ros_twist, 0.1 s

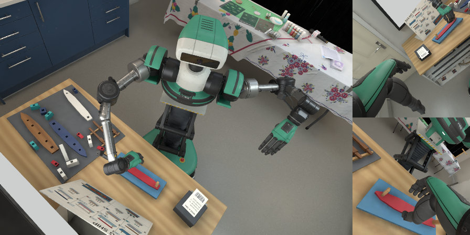R 492 -161 92, -2 5 -100, -95 32 3, 51, tips 15 14 125, 21 80 126, 4 80 125, -13 80 122, -28 83 110. L 297 412 364, 0 0 -100, -87 49 1, 96, tips 15 12 123, 21 -106 124, 4 -106 125, -13 -107 122, -28 -104 102. Base. Camera 894 -8 1146, -59 -1 -81, -25 95 17

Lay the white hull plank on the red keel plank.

right_twist: {linear: {x: -0.015, y: -0.099, z: 0.044}, angular: {x: 0.61, y: -0.04, z: -0.48}}
right_gripper: {position: 0.051}
right_thumb: {thumb_x: 0.000, thumb_y: 0.000, thumb_z: 0.000}
right_index: {index_x: 0.000, index_y: 0.000, index_z: 0.000}
right_middle: {middle_x: 0.000, middle_y: 0.000, middle_z: 0.000}
right_ring: {ring_x: 0.000, ring_y: 0.000, ring_z: 0.000}
right_little: {little_x: 0.000, little_y: 0.000, little_z: 0.000}
left_twist: {linear: {x: 0.000, y: 0.000, z: 0.000}, angular: {x: 0.00, y: 0.00, z: 0.00}}
left_gripper: {position: 0.096}
left_thumb: {thumb_x: 0.000, thumb_y: 0.000, thumb_z: 0.000}
left_index: {index_x: 0.000, index_y: 0.000, index_z: 0.000}
left_middle: {middle_x: 0.000, middle_y: 0.000, middle_z: 0.000}
left_ring: {ring_x: 0.000, ring_y: 0.000, ring_z: 0.000}
left_little: {little_x: 0.000, little_y: 0.000, little_z: 0.000}
cmd_vel: {linear: {x: 0.000, y: 0.000}, angular: {z: 0.00}}
